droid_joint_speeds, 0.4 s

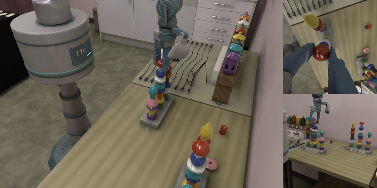R joints -3 44 105 0 30 125, 569 27 267, 0 0 -100, 85 -52 0, 44. Torso joints 412. Base. Camera 829 -688 731, -36 69 -62, 89 46 0

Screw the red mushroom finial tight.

[0.01, 0.01, 0.00, 0.02, 0.00, 0.03, 0.40, 0.000, 0.000, 0.000, 0.000]
